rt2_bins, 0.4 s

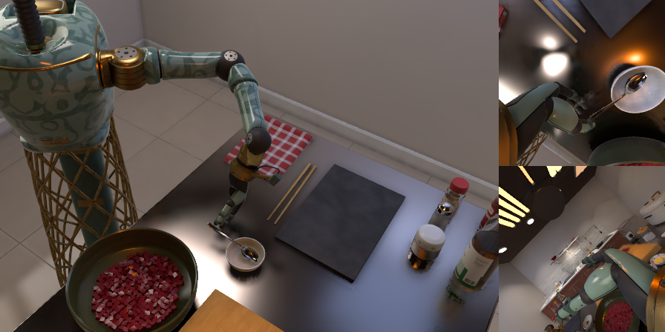R 347 -94 382, -14 98 12, 99 13 6, 81, tips 13 -10 103, 18 89 104, 3 90 105. L 357 355 46, 62 -65 -43, 46 -14 88, 20, tips 13 -23 105, 18 -56 105, 4 -56 105. Camera 1052 253 891, -70 16 -69, 19 98 4

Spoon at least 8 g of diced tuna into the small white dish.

0 128 128 128 128 128 128 0 128 128 128 128 128 128 128 128 128 134 121 123 129 127 130 193 128 128 128 128 128 128 128 128 128
